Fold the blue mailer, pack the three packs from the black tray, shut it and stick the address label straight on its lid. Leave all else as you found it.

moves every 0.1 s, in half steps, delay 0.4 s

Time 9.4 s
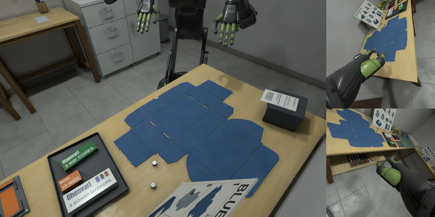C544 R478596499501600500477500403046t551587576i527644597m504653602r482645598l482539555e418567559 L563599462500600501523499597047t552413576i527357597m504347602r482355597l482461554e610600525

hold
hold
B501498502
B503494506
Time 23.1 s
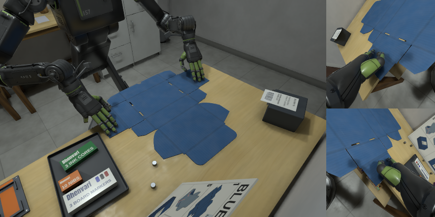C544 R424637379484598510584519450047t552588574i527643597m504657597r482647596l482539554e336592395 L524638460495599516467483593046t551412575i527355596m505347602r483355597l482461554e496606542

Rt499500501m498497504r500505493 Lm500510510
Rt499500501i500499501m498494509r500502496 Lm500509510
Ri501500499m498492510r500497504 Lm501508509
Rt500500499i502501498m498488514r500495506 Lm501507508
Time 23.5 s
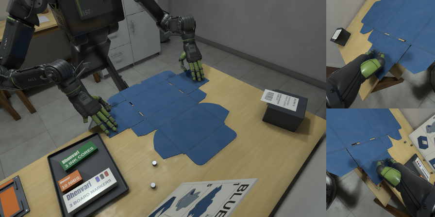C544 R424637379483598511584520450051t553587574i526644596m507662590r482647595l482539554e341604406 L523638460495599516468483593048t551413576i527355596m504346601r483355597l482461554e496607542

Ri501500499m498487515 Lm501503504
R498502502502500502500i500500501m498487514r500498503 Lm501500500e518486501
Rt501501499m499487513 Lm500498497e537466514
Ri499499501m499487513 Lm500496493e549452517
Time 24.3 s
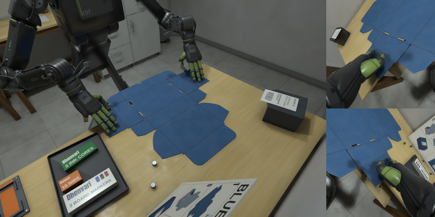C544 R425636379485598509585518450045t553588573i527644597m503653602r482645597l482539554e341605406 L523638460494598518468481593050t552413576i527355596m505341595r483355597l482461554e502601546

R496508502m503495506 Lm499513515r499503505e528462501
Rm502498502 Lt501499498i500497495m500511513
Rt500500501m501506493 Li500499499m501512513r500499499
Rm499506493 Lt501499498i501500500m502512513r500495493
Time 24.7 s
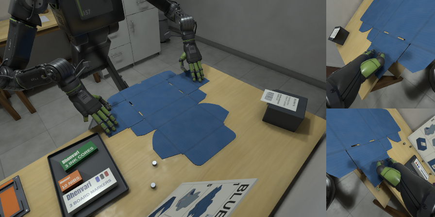C544 R424636379485598509585517450046t552588575i527643596m505653603r482645598l482539554e341605406 L523638460494598518468481593050t552413576i527355595m504342595r482355597l482461554e512589549

Rm498505493 Li500500501
Rm497505492 Lt500500501i500502502m502511512r500495493
Rm497503495 L498506504506500502500i500502503m502511512r500497496
R505480488500494498500m498498502r500501498 L488488499502500500500i500500499r500498497
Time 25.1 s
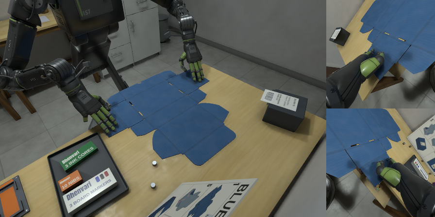C544 R424636379485598509584518450048t552587576i527643596m506656599r482645598l482539554e341605407 L524638460494598517468482593048t552412574i527353593m504344599r482355597l482461554e513587549

R511454473496486492500m500493509r500503496 L474462493498502498500m502512513r500501500
R522460453493476484500m502493509r501501498 L457466480488504493500m501509508
R529490435489466475500t500500499r500499501 L439488469479506489500m499497497
R534510426487460471500t501500498 L424510466475506487500i500497496m498492491r500497496
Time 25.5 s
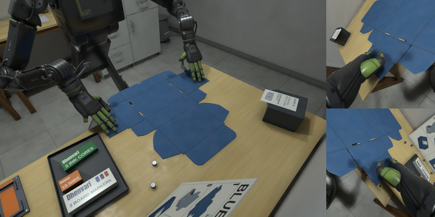C544 R424637379483598510585519450050t552587576i527643596m502661592r482645597l482539554e342604405 L524637460495598517467483593046t553412575i527356597m505346602r482352594l482461554e513587550

R538516422488460469500 L424516464473506485500m499491491
R546518420488460467500r500499501e537504484 L424520462473506485500m499494494
R552520421486460467500t500500501 L426520462473506485500r500498497
R554520427488462469500t499500501 L434522465475506487500t499501501
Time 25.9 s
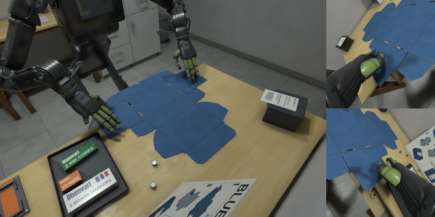C544 R431632365498600501596502472046t552587575i527643596m504653601r482646596l482539554e342601401 L511634453503600503470498595043t552412575i527357597m505352608r482355598l482461554e509591551

R549518436489468475500t499500501 L445524469477504489500
R546520452491478484500t499500501 L463534478482502491500
R542524468494490492500 L485544487490502494500
R529524483496496496500 L498544494490500494500i500499498
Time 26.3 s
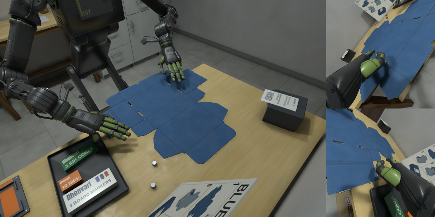C544 R443636348522597495598478502046t552587575i527643596m504653601r482645597l482539554e353601396 L496638444513598483475520595046t552412575i527355596m504346602r483355597l482461554e498602550

R518518491 L502534498485500489500
R508510494 L502522500483500487500
R504506496 L502516498483500487500t501500500
R502506496 L504516498483500485500t503500498i501497496
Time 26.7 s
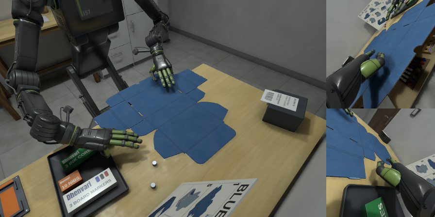C544 R451641339530595494595471513046t552587576i527643596m504653601r482645597l482539554e367601392 L491646440518595474478530593047t551413576i527355596m504346602r483355598l482461554e488608551

R504508496 L504514498483500485500t505500499
R530506502500496498500 L504512498488500491500t504501498i501495493l499500501
R566504511500490496500 L502510500t501500499i501495493m501499498l499499502
R589504517500488496500 L502508502500498500500t498500501i501495493m501498496
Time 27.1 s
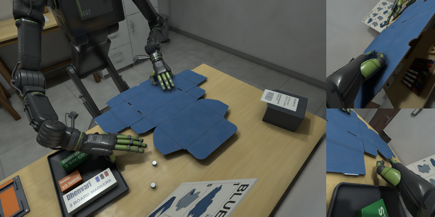C544 R453644338531595494595470513046t552587576i527643596m504653601r482645597l482539554e370600392 L492651439526589462481543588046t551413576i526357597m504346602r483355598l482461554e479612554

R591504517500486496500 Lt497500502i500499499m502498496l499499502
R566500511500490496500 L502500502508500504500t497500502i500503504m503502501r499495493
R528496503498496496500 L502496506517500511500i499504505m502504505l500501501
R506494498496500496500 L500492508523500515500t500499499i499504504m500503505r499495493e573478484
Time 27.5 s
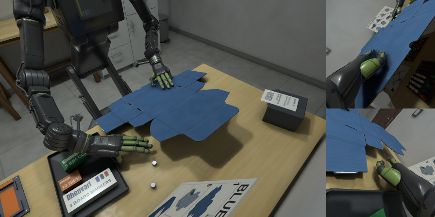C544 R463645339533594495593468517046t551587576i527643596m504653601r482645597l482539554e381598391 L492652438531584456484551585050t555413574i527352592m504344599r483355598l481460555e472613555

R502492496496500496500 L500492508527498515500t500499498i500503503m498505507r500498497l501502499e569478479
R502492496496500496500m500500501 L500492508527498513500i500504504m497505507r500501501l501502498
R502492498496500496500 L498492508527500513500i499505507m496506508r500504505l500501498
R502492498496500496500i500500501 L498492508529500515500i499506507m496508509r500505506
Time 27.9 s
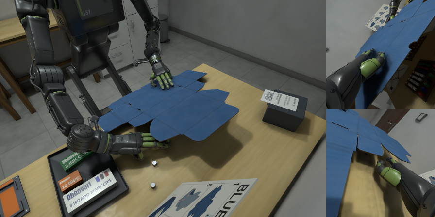C544 R474645340536593497591466523046t551587576i527643596m504653601r482645597l482539554e390595390 L492651439527589464481542589048t552413575i527355594m506345599r482351593l481460556e481611554

R502490496496500496500i500499502 L500492506529498515500t500500501i500505507m497509510
L502498506523498511500i501508509m498506506
Ri501501499 Li502507508m499502502
Ri501503496m500501499 Lt500501501i504504504m501499498
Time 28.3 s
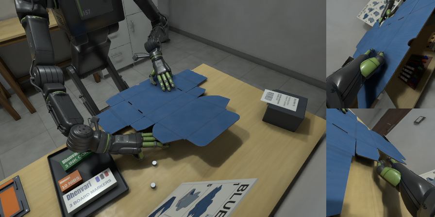C544 R475645340538592494590465524046t551587576i526643597m504654602r482645597l482539554e390596390 L491649440519596478478526594047t552412573i526355595m504345601r482353594l481462555e491608548

Ri502505493m501503496 Li505500499m503499497
Rm501503495 Li506496494m504499498
Ri501504493m500500499 L498512506i505496494m505502501
Ri501502496m500499502 L498516504i504499498m504505507
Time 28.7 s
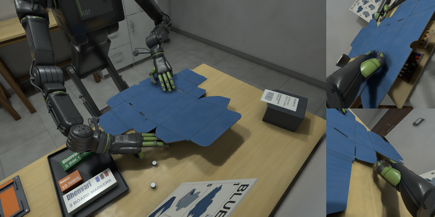C544 R475644339539592493590464524045t552587576i527642599m504653603r482645597l482539554e390595390 L491647441514598486477517596045t552412575i526357598m503346602r482355598l481462554e493607546

Ri501500499 L498518502i500503503m503507510r501500500
Ri501499503 L498518504t502498497i496506508m502505508r501501501
Rt502500498i500496507 L498520504i493511513m501509511r502501502
Rt501500499i498495506m500500499 L498520504t502499498i491511512m500511513r502502503
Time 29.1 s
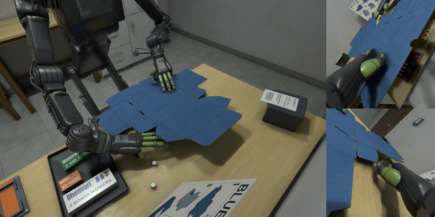C544 R475644339539592493590464524048t551587576i527645594m505655599r482645597l482539554e390596390 L491648441514598486476517596051t552413575i530351590m505343596r482355597l481462554e493608546

Ri497495506 L500520506t500501501i490512513m500510512r502503504
Rt499500501i497499501m500502498 Lt499501502i491512512m502509510r501504504
Ri498505494m500504495 L502520508t498501503i494511512m505506507
Ri500505494m500506493 Li498511512m507503503r500502501
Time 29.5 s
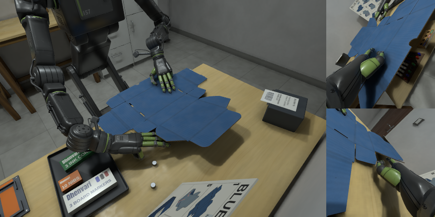C544 R475644339539592493590464524045t552587575i527641600m505654602r482645597l482539554e390595390 L491648441515598484477519595047t554411572i527354594m503343598r483354597l481462554e492608546

Ri502505494m500505493 Li502511512m509503503
Ri503505494m499505493 L502524508i505512512m511503503r500500499
Ri502505494m499505493 L502524508t501500499i508511511m509506506r499499499
Rm499503494 Lt502500497i509510510m506507508
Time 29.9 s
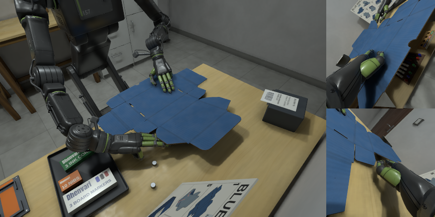C544 R475644339539592493590464524045t552587576i524640601m505654601r482645597l482539554e390595390 L491648440515597483477520595048t552412575i523355595m502344599r483356598l481462554e492608547

Ri500501498m500503494 L500526508t504500498i509510510m501509510r498501503
Ri500500499m501501497 Lt501500499m495512512r500500501
Ri500499501m501496505 Lt499500502i505511511m490513514
R502494500500498500500i500499502m502492511 Lt497501502i504511511m486515514r501500500
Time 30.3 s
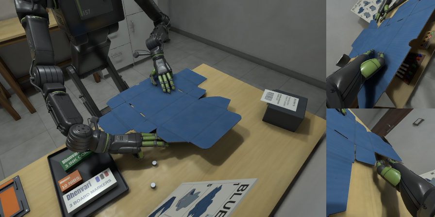C544 R475644339539592493590464524049t552587576i527645595m504658596r482645597l482539554e390596390 L491649440515597483476521595048t553412574i528355595m510344598r482355597l481462554e492608547

R504464500498486504500t501500499i500498502m502494508 L497526510i502511512m486514514r502498497
R506426500497470512500i500498502m501495507 L497528510i502512512m486515514r501499498
R494402504495466516500i501501498m500500501 Lm490514513r500501500
R477402513495470518500i502504494m499502498 Lt502499498i506510510m495514513
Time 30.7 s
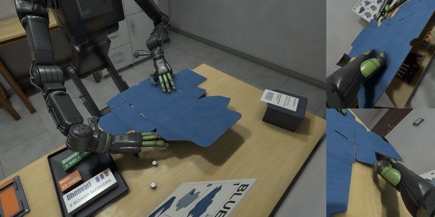C544 R475644339539592493590464525047t551587576i527644596m504655600r482645597l482539554e390595390 L491649440515597482476521595048t553413575i528355595m506345599r482355598l481462554e492608547

R463414528499476518500i502508490 Lt503499498i509510510m501515514
R454422538501480516500t499500501i503510487m499503496 Lt503499498i511511510m506514514
R448434547503484518500i503510488m499505494 Lt500500501i512511510m511514514
R443448555507486518500 L497528512520500505500t498501502i512511510m513513513
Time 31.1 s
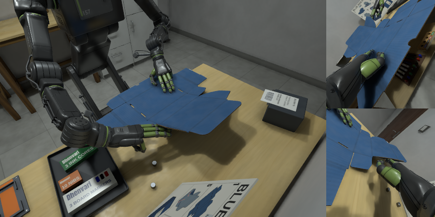C544 R474629340531595497586473543043t552588575i526639601m505651605r482645597l482539554e392586383 L491649440515597481477522595047t551413575i524355596m498346600r483355597l481462554e492608547

R441464561509486520500i503503496 Li510512511m513513512
R439476565509488520500t500499500i503501499m500500499 L494528510i506513512m511514513
R444492569511488521500i502498504e456508500 Li502514513m507515514
R452508570513488523500i502495506m500498502e468510504 Li497513513m503515514
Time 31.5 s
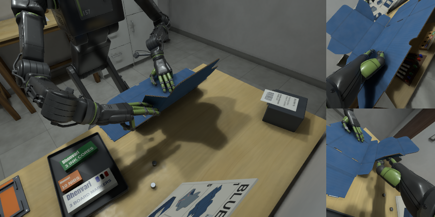C544 R461613350516599502582486555048t552587576i527646593m504655601r482645597l482539554e383585381 L492649440515597481476522595047t553412574i529356595m505345600r483356597l481462554e492608547

R466528570519488525500i502495506 Li493512512m499515514
R482546569523490525500i502499501 Li490512512m496514514
R491556562521492523500i502505494 Li490511511m496514513
R495554550517494521500i501505494 Lm499513513
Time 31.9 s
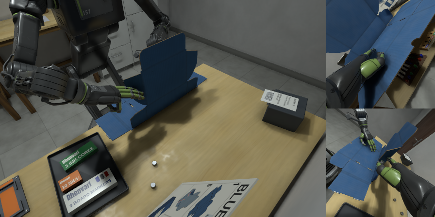C544 R448610364499600509579495561047t551587576i527643598m504655600r482645597l482539554e374587381 L492648440515597481475522594047t552413575i531356596m508346601r483356597l481462554e491608547

R498550538513496517500i499505493 Li497512511m503513513
R500546530511496513500i498505493 Li502512512m508512513
R501530518506496508500i497505493 Lt501499499i506512512m513513512
R502514508502498506500i498505493m501498502 Li510514513m514513513
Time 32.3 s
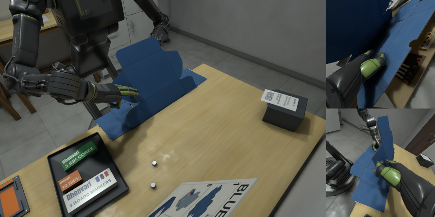C544 R444621378482596523576498565046t551587576i528641600m504654602r482645597l482539554e375592384 L490649440515597481477522595047t552413575i522356596m499346601r483356597l481462554e492608547

Ri499505493m502495506 Lt500500501i511514513m514515513
Ri502505493m503492509 Li509514513m513515513
R500504500496498502500i502502497m503489512 Li506514513m510515514
R501472476486500493500i502498502m503488513 Li501513512m506514513
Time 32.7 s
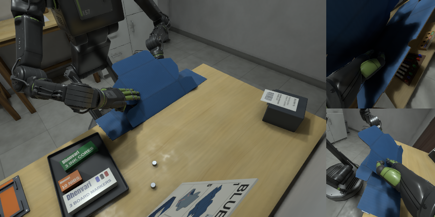C544 R444626382477593529575498566049t551587576i525645596m503656598r482645597l482539554e376594386 L491648440515597482477522595047t552413575i526356596m503346601r483356597l481462554e492608547

R505432444475504481500i501496505m502488512 Li496512512m502513513
R512416417469510470500i500496505m500490510 Li492511511m498514513
R523428405470512466500t500501499m498499500 Li489512512m495514514
R541460398476512469500t501501499i500497503m497508492 L497526510520502503500i490512511m496515514
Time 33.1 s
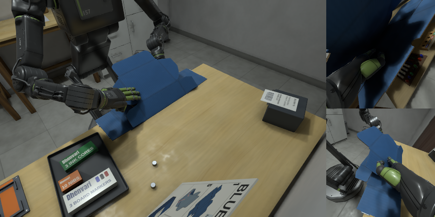C544 R445624381480594527576497565048t551587576i527648591m506652603r482645597l482539554e376593386 L492648440515597481475522594046t552413576i532356596m509346601r483356597l481462554e492608547

R555496397483514471500i500498503m498509491 L501522510518500503500m499514514
R531528395491512476500i500499501m500507493 L506508506512500503500t500500499i497511511m503514514
R487550397495510482500t499500501 L506494506506498500500i502511510m508514513
R437554443499508488500i500500499 L504480504504498500500i506508508m511512511
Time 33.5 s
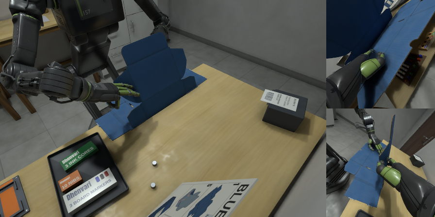C544 R449610363501600509579493560042t552587575i526644596m505644611r482645597l482539554e375586381 L491648440515597481477522595047t552413576i524356596m501346601r483356597l481462554e492608547

R398546503500508496500m500501499 L502470504504498502500t500500501i510502502m512506505
R379536548502506500500 L500462504t500500501i511494493m509497496
R382526568506504502500 L498462504502500500500i503492492m500489489
R386524574508504504500 L500464502i496494493m493490490
